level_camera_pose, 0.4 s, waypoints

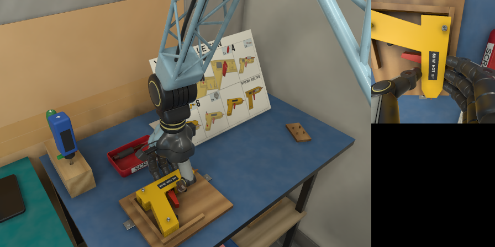R -37 607 563, -2 100 2, -60 -3 80, 41, tips 0 -33 175, 30 31 178, 0 31 178, -30 31 178. Camera 1407, 0 60 80, 100 1 0
R491652391498600502440497580041t500500500i500500500m500500500r500500500

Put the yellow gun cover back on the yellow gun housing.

R491652391498600501440498580044t500498500i500501500m500501500r500501500
